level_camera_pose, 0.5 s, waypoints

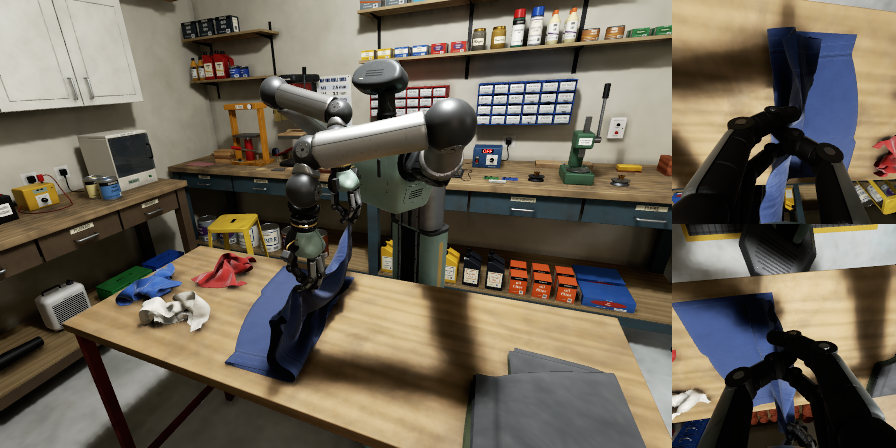R 15 376 986, 9 100 -3, 91 -9 -41, 0, tips 0 6 138, 23 -9 141, 0 15 150, -23 -8 141. L -98 438 722, -8 100 3, -90 -8 42, 0, tips 0 -4 140, 23 7 141, 0 -17 149, -23 6 141. Base. Camera 1463, -2 37 93, 100 5 0
R504594497509600497591491459000t500500500i500500500m500500500r500500500 L475609430492600503410492542000t500500500i500500500m500500500r500500500 B500500500

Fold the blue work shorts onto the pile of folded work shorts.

R518593490516598493590482460000t500514492i500498500m500473489r500498499 L487608424487599506410485541000t500486491i500501499m500525490r500501499
